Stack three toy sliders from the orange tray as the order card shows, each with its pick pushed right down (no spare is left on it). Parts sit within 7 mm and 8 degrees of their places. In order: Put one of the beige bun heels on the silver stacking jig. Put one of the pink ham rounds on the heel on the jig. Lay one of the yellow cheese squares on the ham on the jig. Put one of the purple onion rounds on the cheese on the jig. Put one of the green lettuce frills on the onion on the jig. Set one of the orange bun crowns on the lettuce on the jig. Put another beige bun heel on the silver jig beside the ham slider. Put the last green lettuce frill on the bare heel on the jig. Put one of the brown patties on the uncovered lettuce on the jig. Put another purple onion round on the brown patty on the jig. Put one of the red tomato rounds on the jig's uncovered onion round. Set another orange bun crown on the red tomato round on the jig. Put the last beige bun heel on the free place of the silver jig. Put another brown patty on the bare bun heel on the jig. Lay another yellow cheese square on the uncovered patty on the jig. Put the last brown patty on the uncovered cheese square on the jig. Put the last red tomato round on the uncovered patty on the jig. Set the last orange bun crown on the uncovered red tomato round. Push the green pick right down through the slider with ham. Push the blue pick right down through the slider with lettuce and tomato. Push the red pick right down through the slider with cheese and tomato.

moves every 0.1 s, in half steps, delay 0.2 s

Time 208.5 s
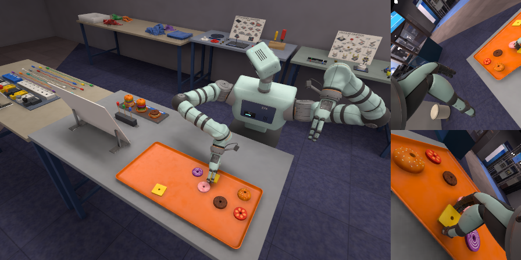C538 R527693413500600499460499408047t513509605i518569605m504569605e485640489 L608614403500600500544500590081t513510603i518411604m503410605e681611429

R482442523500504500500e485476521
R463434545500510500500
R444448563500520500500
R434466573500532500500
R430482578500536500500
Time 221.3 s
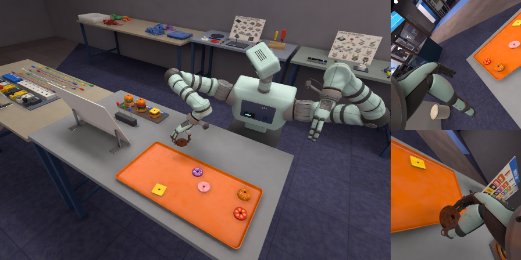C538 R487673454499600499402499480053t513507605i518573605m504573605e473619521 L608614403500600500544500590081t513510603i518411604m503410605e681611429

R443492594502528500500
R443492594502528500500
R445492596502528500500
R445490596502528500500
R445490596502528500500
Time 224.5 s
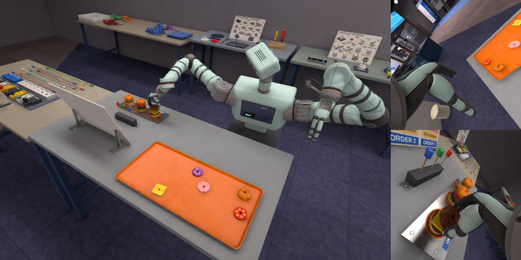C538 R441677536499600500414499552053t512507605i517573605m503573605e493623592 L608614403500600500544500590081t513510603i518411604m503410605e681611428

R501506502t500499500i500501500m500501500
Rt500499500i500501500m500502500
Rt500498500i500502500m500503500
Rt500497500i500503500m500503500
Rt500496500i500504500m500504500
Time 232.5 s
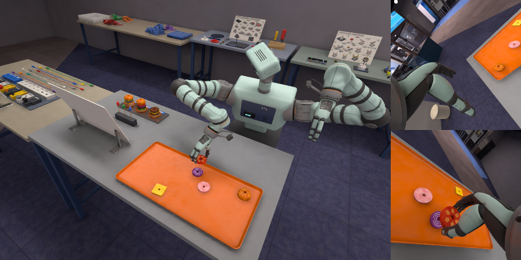C538 R510674426499600498417498444050t513508605i518571605m503570605e482622498 L608614403500600500544500590081t513510603i518411604m503410605e681611429

R438490588502530500500
R438490588502530500500
R438490590502530500500
R438490590502530500500
R438490588502530500500
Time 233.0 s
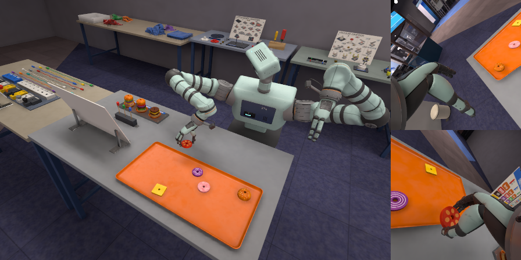C538 R491672452500600499404499472050t513508605i518571605m503570605e472619525 L608614403500600500544500590081t513510603i518411604m503410605e681611429

R436492588502530500500
R438492588502530500500
R440490589502528500500
R440490591502528500500
R442490591502530500500
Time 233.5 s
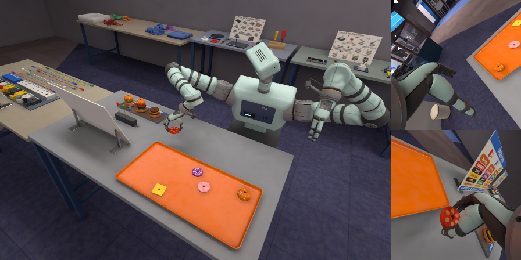C538 R476671474499600499400499497050t513508605i518571605m503570605e471620545 L608614403500600500544500590081t513510603i518411604m503410605e681611429

R444490592502530500500
R447490594502530500500
R449490595502530500500
R451492595502530500500
R451492597502530500500e539494560
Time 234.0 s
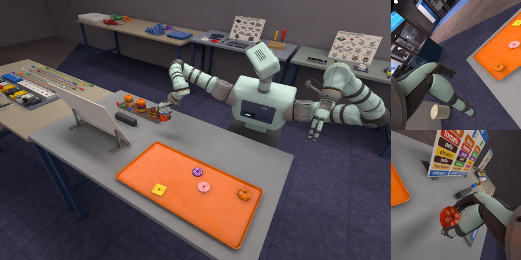C538 R460669499500600499403500524050t513508605i518571605m503570605e476624569 L608614403500600500544500590081t513510603i518411604m503410605e681611429

R451492597502528500500e545480554
R453494596502524500500e548476548
R456498592501518502500e545486543
R465506572e531500534
R478514548
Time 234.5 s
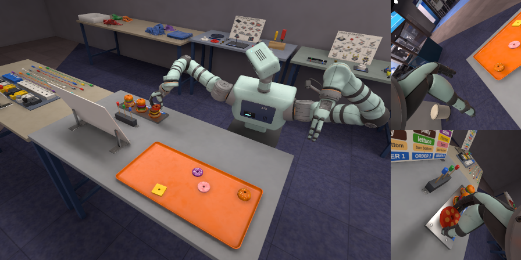C538 R446668525500600500412500548050t513508605i518571605m503570605e488622586 L608614404500600500544500590081t513510603i518411604m503410605e681611429

R490514526
R498508510
hold
hold
hold
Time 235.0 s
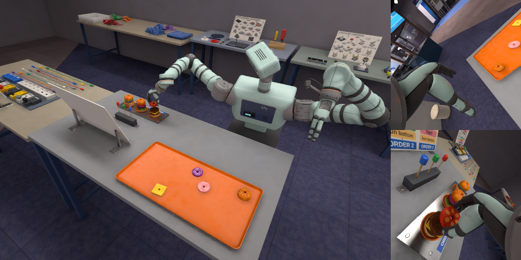C538 R440671537499600500414499551050t513508605i518571605m503570605e494623592 L608614404500600500544500590081t513510603i518411604m503410605e681611429

hold
R504512499500502500500
R507526497t499504500
R505526497
R502522500t499503500m500499500e497492493
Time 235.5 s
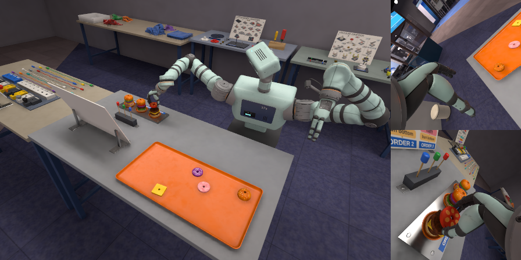C538 R440673536499600500415499552050t513508605i518571605m503570605e494623592 L608614404500600500544500590081t513510603i518411604m503410605e681611429

R501514502t500501500i500499500
R501504502t501500500i500501500m500501500
R504500501t501499500i500502500m500502500
Rt501498500i500502500m500503500
Rt500497500i500503500m500503500
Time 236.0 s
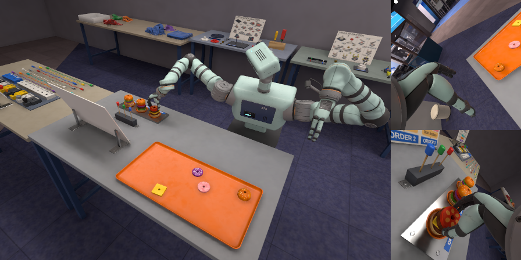C538 R441678536499600500415499552051t512507605i518571605m503571605e493622591 L608614403500600500544500590081t513510603i518411604m503410605e681611429

Rt500496500i500504500m500505500
hold
R501494502i500502500
R502478500t500498500
R505460497500498500500t500497500i500502500m500502500
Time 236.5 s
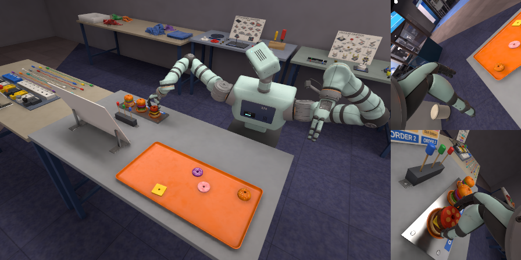C538 R441678536499600500415499552060t512503605i518576605m503577605e493622591 L608614403500600500544500590081t513510603i518411604m503410605e681611429

R518450473500492500500i500502500
R534448442500484500500i500502500
R545464420500478500500e463498463
R552486409500476500500e454504452
R555498404500474500500e450504441
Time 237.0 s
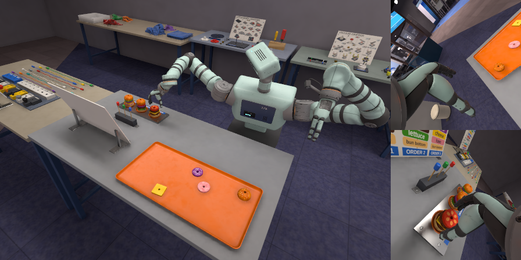C538 R446668527499600500410499544065t512500605i518578605m503578605e492620589 L608614404500600500544500590081t513510603i518411604m503410605e681611429

R557502404498474500500e449508429
R557502404498474500500
R559504405500472498500
R561504407500474498500
R564504410498474500500
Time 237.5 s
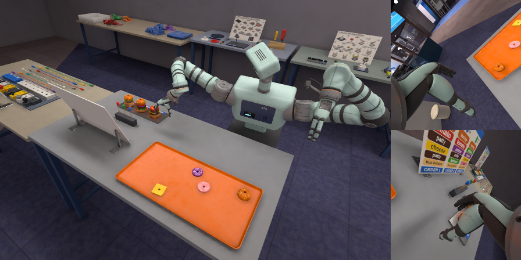C538 R461668501499600501402499521065t512500605i518578605m503578605e479621573 L608614403500600500544500590081t513510603i518411604m503410605e681611429

R567504413498474500500
R571504414498474500500
R573504416498472500500e487508398
R574504419498472500500e501492398
R576504421500474498500e511480400
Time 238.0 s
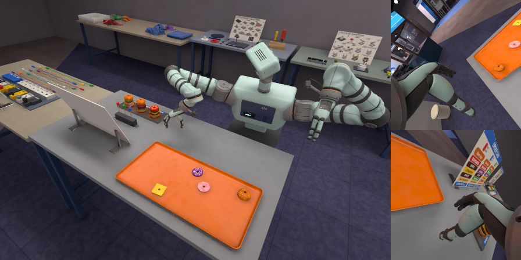C538 R479670475499600500400499496065t512500605i518578605m503578605e470625546 L608614403500600500544500590081t513510603i518411604m503410605e681611429

R578502422500474498500e519482400
R578502422498474500500e526480405
R576504421498474500500
R575504423498474500500
R575504423498472500500
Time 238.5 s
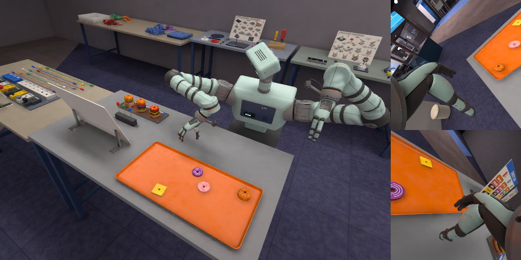C538 R500672453499600501404499471065t512500605i518578605m503578605e473620518 L608614403500600500544500590081t513510603i518411604m503410605e681611429

R576504421499472498500e545498420
R576504421497474497500
R576504421496474499500
R576504421498474500500
R574502421498478500500e564506435
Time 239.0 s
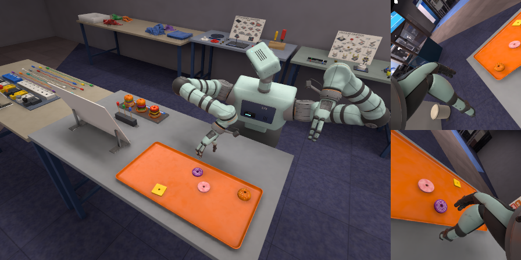C538 R521674431499600500415499448065t512500605i518578605m503578605e486619495 L608614403500600500544500590081t513510603i518411604m503410605e681611429

R574502421497486497500e570508438
R573504423497492497500
R574504421
R574506421
R571510422
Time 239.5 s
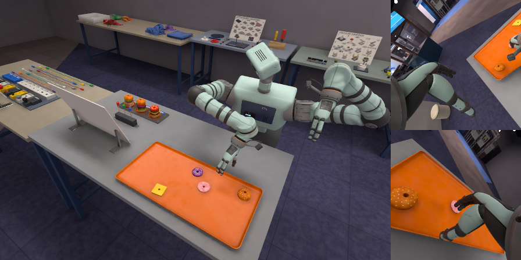C538 R543676408499600501423500436065t512500605i518578605m503578605e505621477 L608614403500600500544500590081t513510603i518411604m503410605e681611429

R558518437
R541522456
R520518476
R502510492e515510495
R496504501e504502499
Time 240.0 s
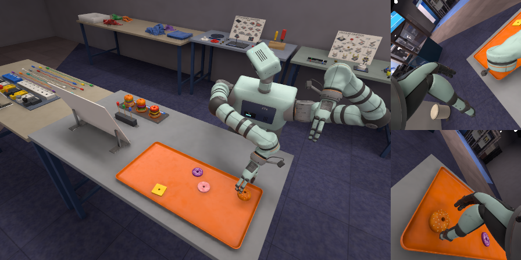C538 R559681391499600501423500436065t512500605i518578605m503578605e529628465 L609614403500600500544500590081t513510603i518411604m503410605e681611429

hold
hold
hold
hold
hold
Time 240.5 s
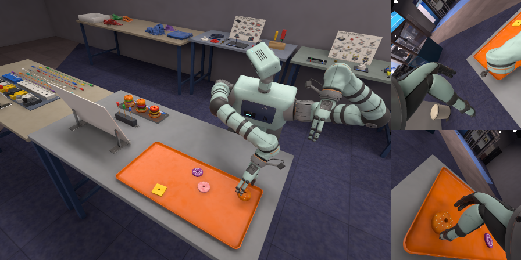C538 R559682390500600500423499436065t512500605i518578605m503578605e531629465 L609614403500600500544500590081t513510603i518411604m503410605e681611429

R495496503
hold
hold
R499512506
R501528506
R501536504
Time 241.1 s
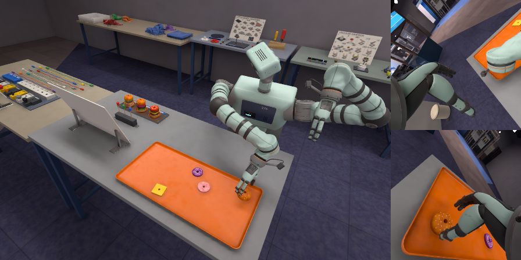C538 R559682390500600499423499436065t512500605i518578605m503578605e531629465 L609614403500600500544500590081t513510603i518411604m503410605e681611429

R499534504t500501500i500497500m500497500
R499526504t500507500i500495500m500495500
R499516504t500509500i500495500
R499506504t500503500i500495500m500495500
Rt500503500i500495500m500495500
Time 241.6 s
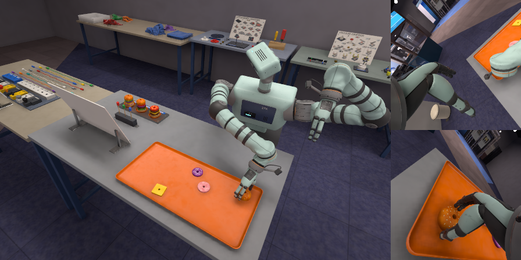C538 R559692391500600499423499436058t512504605i518575605m503575605e530634464 L609614403500600500544500590081t513510603i518411604m503410605e681611429

Rt500501500i500498500m500499500
Rt500504500
R499494504t500505500i500498500
R499478504m500499500
R494458507t501504500
R478442524
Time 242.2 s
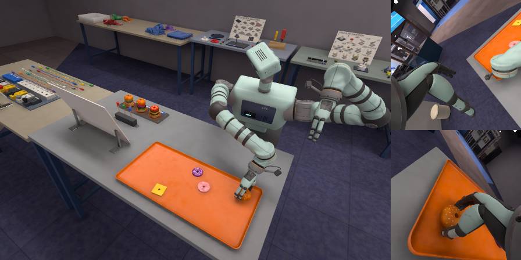C538 R559692391500600499423499436054t512506605i518573605m503573606e530634464 L609614403500600500544500590081t513510603i518411604m503410605e681611429

R461434544
R444446563
R432466572e415470538
R427478577e411478547
R426486579e418482551
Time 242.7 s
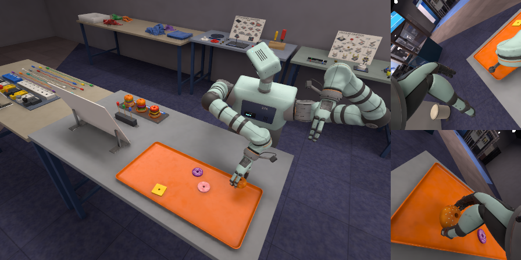C538 R551679399500600498423499436053t513507605i518573605m503572606e519623470 L609614403500600500544500590081t513510603i518411604m503410605e681611429

R426488581e423486556
R426490581e423490564
R426488581e426494569
R426488581e437490576
R426490579e440494583
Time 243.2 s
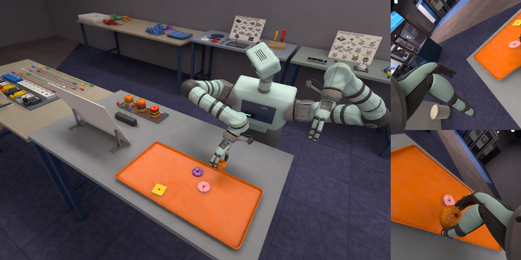C538 R531675420500600498423499436053t513507605i518573605m503572606e495617486 L609614403500600500544500590081t513510603i518411604m503410605e681611429

R426490579502504500500
R426490579502514500500
R426488579504526501500
R428488580504532501500
R426490579502534500500t499504500
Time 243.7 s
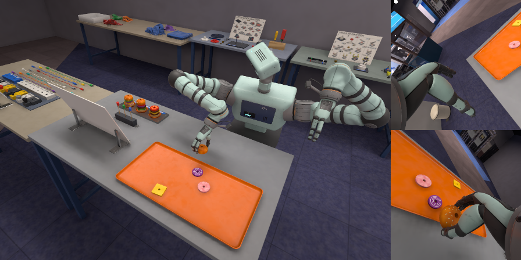C538 R511673442500600498420499439053t513507605i518573605m503572606e478616510 L608614403500600500544500590081t513510603i518411604m503410605e681611429

R426490579502534500500
R426488579502534500500
R428488580502534500500
R428488580501534502500
R430490582501532502500
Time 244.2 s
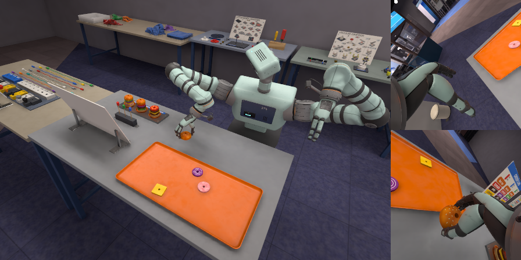C538 R491670463500600499406500466053t512507605i518573605m503572606e472616534 L608614403500600500544500590081t513510603i518411604m503410605e681611429

R432490583502532500500
R433488585502534500500
R437488586501534502500
R440488589501534502500
R442488591502534500500
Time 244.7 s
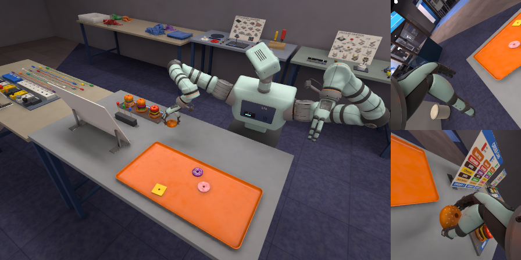C538 R471668485500600499400500497053t512507605i518573605m503572606e473621558 L608614403500600500544500590081t513510603i518411604m503410605e681611429

R444490592502534500500
R447490595502534500500e533506561
R449490595502532500500e540492557
R449488595501532502500e544482549
R447492595501532502500t501504500e544478541
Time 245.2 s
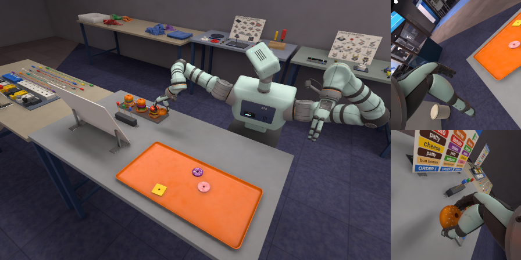C538 R455666510500600500404500528053t512507605i518573605m503572606e481627579 L608614403500600500544500590081t513510603i518411604m503410605e681611429

R451496589502530500500e539474534
R463506571502518500500e529484525
R474514549e520498519
R488514526
R498506508
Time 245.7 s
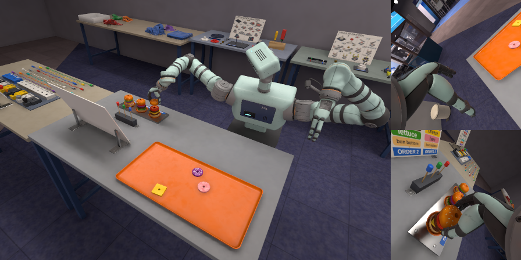C538 R442666533500600500414500551053t513507605i518573605m503572606e493622591 L608614404500600500544500590081t513510603i518411604m503410605e681611429

R502500500
hold
hold
hold
hold
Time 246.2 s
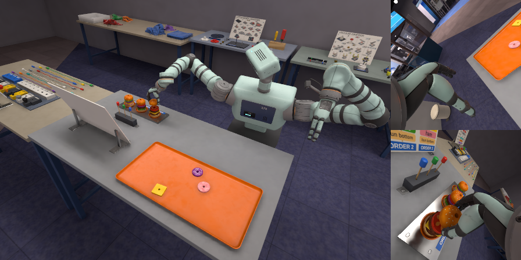C538 R441668536500600501414499551053t513507605i518573605m503572606e494622592 L608614403500600500544500590081t513510603i518411604m503410605e681611429

R504496501
R506496499
hold
hold
hold
R500512500
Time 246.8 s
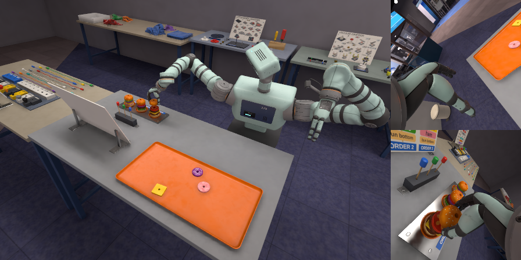C538 R441668536500600501414499551053t513507605i518573605m503572606e494622592 L608614403500600500544500590081t513510603i518411604m503410605e681611429

R500526500
R500528500
R502524500t501503500
R503514503t500501500i500499500m500499500
R501506502t500499500i500501500m500501500
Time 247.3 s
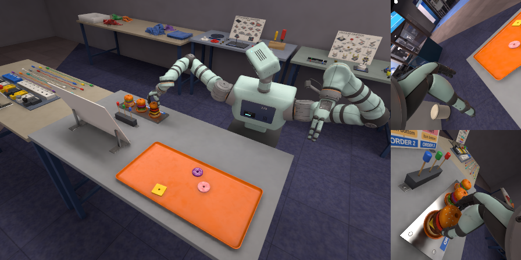C538 R441674536500600501414499551053t513507605i518573605m503572606e493623592 L608614403500600500544500590081t513510603i518411604m503410605e681611429

Rt500499500i500502500m500502500
Rt500498500i500502500m500503500
Rt500497500i500503500m500503500
Rt500496500i500504500m500505500
Rt500496500
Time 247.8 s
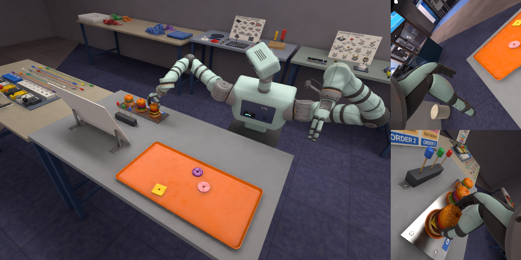C538 R441676536500600501414499551057t513505605i518575605m503574606e493623592 L608614403500600500544500590081t513510603i518411604m503410605e681611429

hold
R504482501
R502462500
R496438499
R488418497t500501500i500498500m500499500
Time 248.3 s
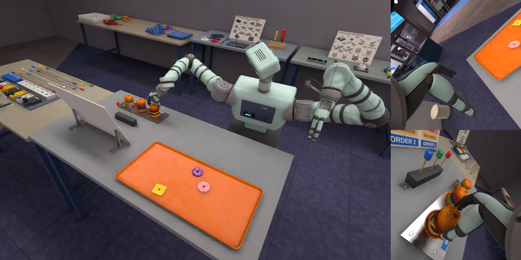C538 R441674536500600501414499551065t513500605i518578605m503579606e493623592 L608614403500600500544500590081t513510603i518411604m503410605e681611429

R464424486500502502500t500506500i500492500m500493500e478488472
R438444475t500511500i500488500m500488500e457496455
R417468466500502500500t500511500i500488500m500488500e448500441
R408488464t500510500i500488500m500488500e444506432
R406496464t500510500i500495500m500494500
